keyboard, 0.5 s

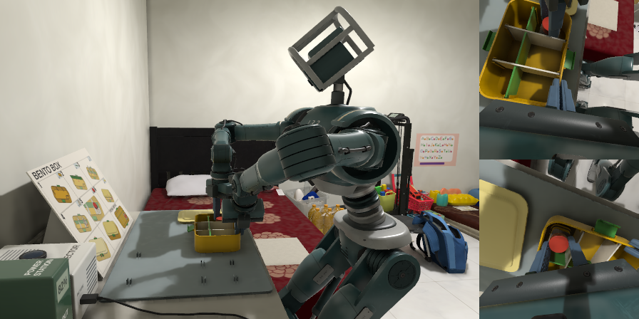R -55 368 1094, 0 100 0, 64 0 -77, 35. L 4 365 974, -8 80 59, 99 0 13, 2. Base. Camera 422, 0 16 99, 100 -1 0

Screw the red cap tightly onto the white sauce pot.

R> e58 j1 x6 L> x2
